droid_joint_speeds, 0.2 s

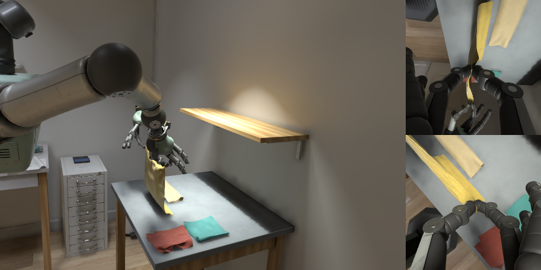R joints 122 44 -120 122 -40 2 -157, 537 -72 217, 32 47 -82, 83 -56 1, 0, tips 0 -4 143, 23 78 145, 0 7 148, -23 78 145. L joints 116 48 -107 108 -66 26 -21, 522 153 229, 2 -38 -93, 100 6 0, 0, tips 0 5 145, 23 -87 141, 0 -6 148, -23 -78 145. Torso joints 702. Base. Camera 227 -1034 560, 42 88 -22, 91 -41 7

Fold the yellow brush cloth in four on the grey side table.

[-0.02, 0.03, -0.02, 0.19, -0.05, -0.16, 0.12, 1.00, 0.000, 0.000, 0.000, 0.000, 0.000, 0.000, 0.000, 0.000, 0.000, 0.000, 0.000, 0.000, -0.05, 0.07, 0.01, 0.24, 0.03, -0.15, 0.14, 1.00, 0.000, 0.000, 0.000, 0.000, 0.000, 0.000, 0.000, 0.000, 0.000, 0.000, 0.000, 0.000, 0.000, 0.000, 0.000, 0.00]
